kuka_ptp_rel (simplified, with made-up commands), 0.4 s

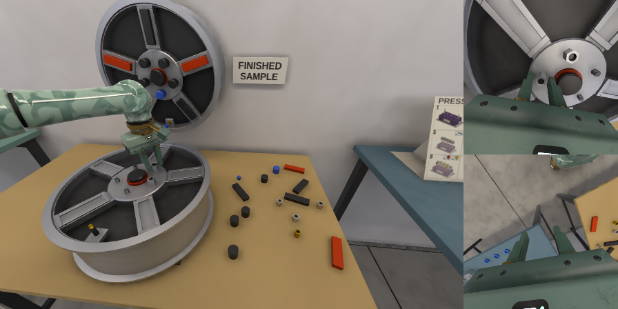R joints 115 84 -76 116 162 -147 94, 391 -421 282, 1 0 -100, 0 100 0, 50. L joints 132 64 -123 92 133 -101 124, 519 427 185, 0 1 -100, -93 35 0, 28. Torso joints 236. Base. Head 21 34. Camera 193 32 528, 77 30 -56, 37 -93 0

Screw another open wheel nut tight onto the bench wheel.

L: PTP_REL {A1 -0.92, A2 0.21, A3 1.23, A4 -0.09, A5 -0.16, A6 -0.57, A7 -5.57}
L: GRIP(0.1)
